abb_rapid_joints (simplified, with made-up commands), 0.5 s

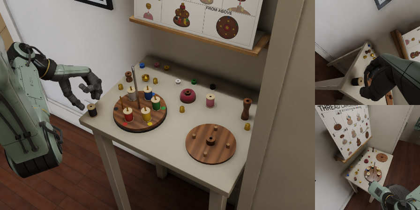R joints -69 3 95 -44 -96 48, 354 318 73, 5 -40 -91, 99 13 0, 41, tips 19 26 149, 31 86 150, 9 86 150, -13 49 79. Torso joints 787. Camera 41 -454 800, 44 56 -70, 74 -67 -8
MoveAbsJ [-69.4,3.1,95.4,-43.5,-96.4,48.0], v10, fine, tool0;
g_MoveTo 40.8;
Set_thumb [19.5,26.1,148.9];
Set_index [30.7,85.6,150.3];
Set_middle [8.5,86.5,150.1];
Set_ring [-13.3,48.8,79.2];
Set_torso [787.1];

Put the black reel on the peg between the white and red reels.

MoveAbsJ [-69.3,3.1,90.9,-43.2,-93.1,51.1], v60, fine, tool0;
g_MoveTo 41.3;
Set_thumb [19.6,25.5,148.9];
Set_index [30.7,85.7,150.3];
Set_ring [-13.3,48.9,78.6];
